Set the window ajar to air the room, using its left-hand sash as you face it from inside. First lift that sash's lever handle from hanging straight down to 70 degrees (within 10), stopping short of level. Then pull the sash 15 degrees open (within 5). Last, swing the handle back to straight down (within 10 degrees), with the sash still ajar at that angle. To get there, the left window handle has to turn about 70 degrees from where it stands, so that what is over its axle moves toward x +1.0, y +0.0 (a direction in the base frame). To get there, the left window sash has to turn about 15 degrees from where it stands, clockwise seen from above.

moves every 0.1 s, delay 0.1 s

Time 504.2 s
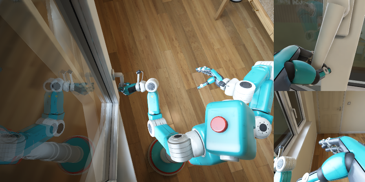C570 R557670327417556504507503600063t510492581i514569582m503570583r492570580l481569568e626671335 L478721342431550553568520571000t512476582i513472575m503468576r494482545l487479551e523732293

L502500518516500500500r500494504e493496502
L501499515513500500500r500493505e492496501
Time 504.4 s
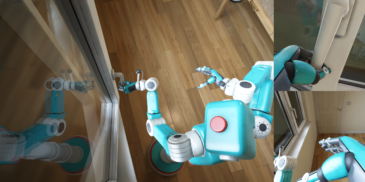C570 R557670327417556504507503600063t510492581i514569582m503570583r492570580l481569568e626671335 L478721345431543558568510573000t512476582i513472575m503468576r494480544l487479550e522731293

L501499511507500500500r500495509e494497501
R501500502 L501500507r499497512
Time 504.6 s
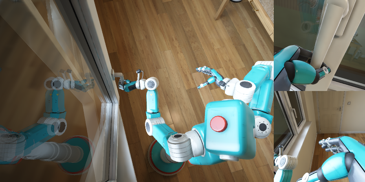C570 R558670327417556504507503600063t510492581i514569582m503570583r492570580l481569568e626671335 L478721347431538562568504573000t512475582i513471575m503468576r494476543l488478550e521730293

L501500504i500516486r499499511
L501500501i500517485r498500510
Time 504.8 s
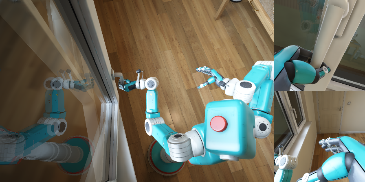C570 R558670327417556504507503600063t510492581i514569582m503570583r492570580l481569568e626671335 L478721347431538562568504573000t512474582i513470576m503467576r494477544l488478550e520730293

L501500501r499500509
Lr499500509
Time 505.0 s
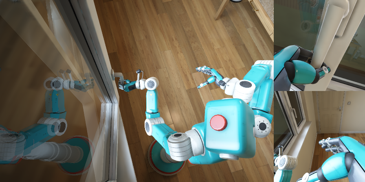C570 R558670327417556504507503600063t510492581i514569582m503570583r492570580l481569568e626670335 L478721347431538562568504573000t512474582i513470576m503467576r493478544l488478551e520731293

Lr500500509
Lt502479490r501500509
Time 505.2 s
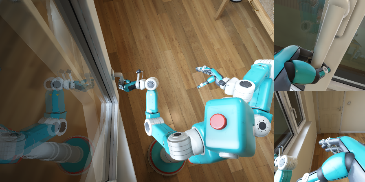C570 R558670327417556504507503600063t510492581i514569582m503570583r492570580l481569568e625670335 L478721347431538562568504573000t512474582i513471576m503468576r493479545l487479551e520731292

Lt500491496i500505498m500500501r502500509
Lt498516500i499484505m499484504r502499510
Lt497524500i499483505r501499510
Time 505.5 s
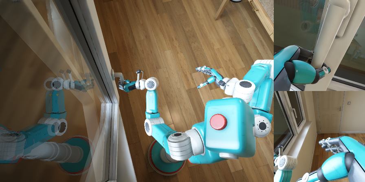C570 R558670327417556504507503600063t510492581i514569582m503570583r492570580l481569568e625670335 L478721347431538562568504573000t512475582i513470576m503467577r494480546l487479551e520731292

Lt498523500i499483503m500486500r500498507
Li499483500m500486498r499499499
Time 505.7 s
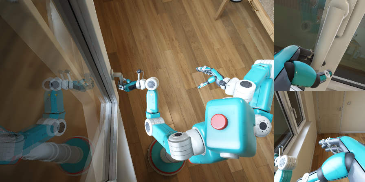C570 R558670328417556504507503600063t510492581i514569582m503570583r492570580l481569568e625670335 L478721347431538562568504573019t510486582i512459580m502455580r495479553l488478551e520731292

Lt500504500i500488500m499485498r498499493
Lt499500500i501495500m498489499
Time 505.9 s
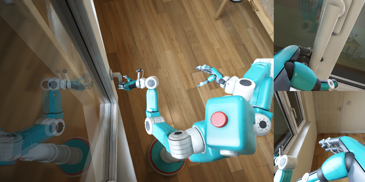C570 R558670329417556504507504600063t510492581i514569582m503570583r492570580l481569568e625670335 L478721348431538562568504573039t509497582i512449581m502448579r495478554l488478550e520731292

Lt500499500i501501501m500500502
Lt500499500m501506504
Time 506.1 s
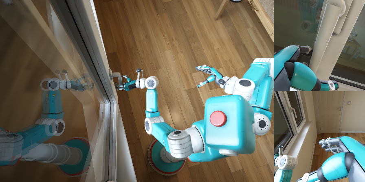C570 R558670328417556504507504600063t510492581i514569582m503570583r492570580l481569568e625669335 L478721348431538562568504573048t509498582i512443581m501438578r494478549l488478550e520731292

Li501502501
Li501501501m501504502
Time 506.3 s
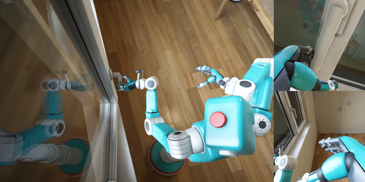C570 R558670328417556504507503600063t510492581i514569582m503570583r492570580l481569568e625669335 L478721347431538562568504573045t509497582i513445581m501441581r493478548l487479550e520731292

hold
hold
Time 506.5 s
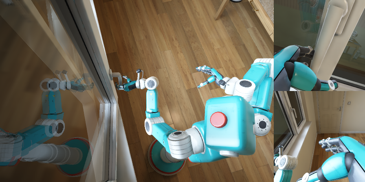C570 R558670328417556504507503600063t510492581i514569582m503570583r492570580l481569568e625669335 L478721348431538562568504573043t509497582i513445582m502444582r493478548l487479550e520731292

L509495490
L518490481
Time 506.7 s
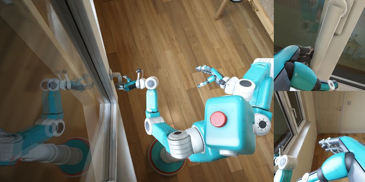C570 R558670328417556504507504600063t510492581i514569582m503570583r492570580l481569568e625669335 L478721348431538562568504573042t509497582i514446582m502445583r493478548l487479550e520731292

L526485475
L529484473
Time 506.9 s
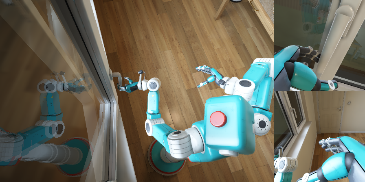C570 R558670328417556504507504600063t510492581i514569582m503570583r492570580l481569568e625669335 L481719344431538562568504573042t509497582i514446582m502445583r493478548l487479550e521733290

L527485475
L522488480
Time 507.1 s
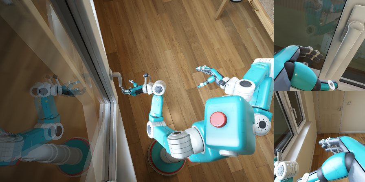C570 R558670328417556504507503600063t510492581i514569582m503570583r492570580l481569568e625669335 L487716338431538562568504573042t509497582i514446582m502445583r493478548l487479550e523734287

L513493488
hold
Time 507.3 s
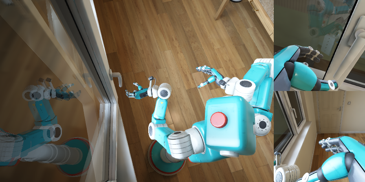C570 R558670328417556504507503600063t510492581i514569582m503570583r492570580l481569568e625670335 L492713334431538562568504573042t509497582i514446582m502445583r493478548l487479550e524735286

hold
hold
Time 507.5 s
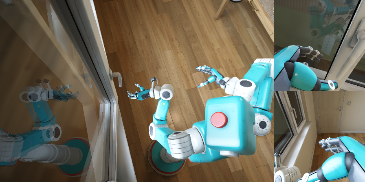C570 R558670328417556504507504600063t510492581i514569582m503570583r492570580l481569568e625670335 L493713333431538562568504573042t509497582i514446582m502445583r493478548l487479550e525736286

hold
hold
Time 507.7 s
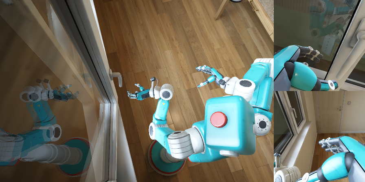C570 R558670328417556504507504600063t510492581i514569582m503570583r492570580l481569568e625670335 L493713333431538562568504573042t509497582i514446582m502445583r493478548l487479550e524735286

hold
hold
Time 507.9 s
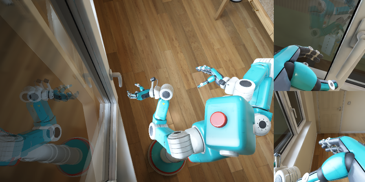C570 R558670328417556504507504600063t510492581i514569582m503570583r492570580l481569568e625669335 L493713333431538562568504573042t509497582i514446582m502445583r493478548l487479550e524736286

hold
hold
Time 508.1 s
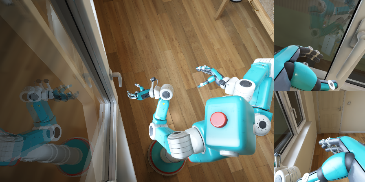C570 R558670328417556504507503600063t510492581i514569582m503570583r492570580l481569568e625669335 L493713333431538562568504573042t509497582i514446582m502445583r493478548l487479550e524736286

hold
hold
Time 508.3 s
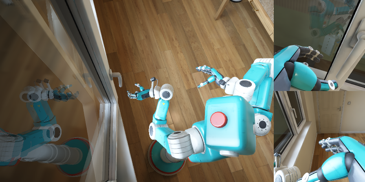C570 R558670328417556504507504600063t510492581i514569582m503570583r492570580l481569568e625670335 L493713333431538562568504573042t509497582i514446582m502445583r493478548l487479550e524735286

done
